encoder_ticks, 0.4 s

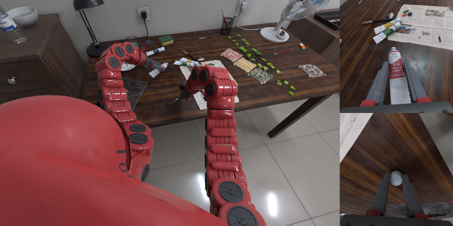R joints -44 21 9 16 33 -38 -44, 569 264 31, 0 41 -91, -100 2 1, 25. L joints 13 18 28 15 -101 32 -51, 680 445 88, 69 -29 -66, -39 -92 0, 32. Torso joints 508. Camera 144 41 614, 48 31 -82, 54 -84 0
1552,2288,2154,2233,2419,1619,1551,25,2193,2254,2372,2218,901,2409,1473,32,508

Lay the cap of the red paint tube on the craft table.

1554,2284,2153,2234,2420,1623,1550,21,2159,2268,2330,2179,765,2388,1409,30,508
